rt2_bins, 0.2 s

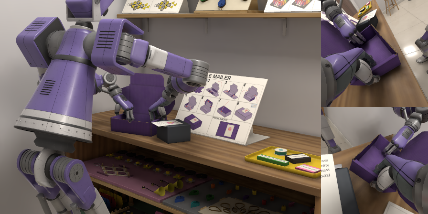R 463 -84 31, 1 -11 -99, -12 99 -11, 4, tips 14 33 123, 24 52 125, 5 51 123, -10 43 56. L 449 111 24, 0 11 -99, -7 99 11, 21, tips 16 -29 124, 23 -65 124, 6 -66 124, -11 -43 55. Base. Camera -1251 -1174 524, 83 52 -19, 53 -85 0

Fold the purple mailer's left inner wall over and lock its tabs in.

0 128 128 128 128 128 128 255 128 128 128 128 128 128 128 128 128 128 128 128 128 128 128 128 128 128 239 129 124 126 127 130 127 128 130 127 128 127 127 128 128 128
